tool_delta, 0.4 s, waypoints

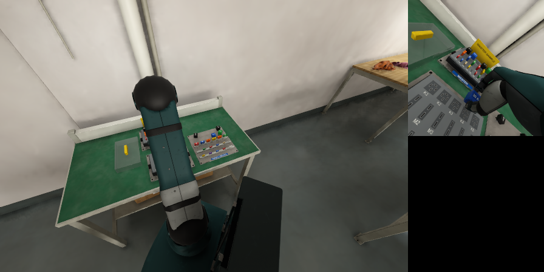R -233 694 611, 3 100 1, -37 1 93, 12, tips 15 28 124, 15 67 125, 6 45 63. Base. Head -68 46. Camera 1618, 0 72 69, 100 0 0

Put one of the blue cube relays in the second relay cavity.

R542492523500501492488t501509497i501491498m500500500 B500500500 E501500
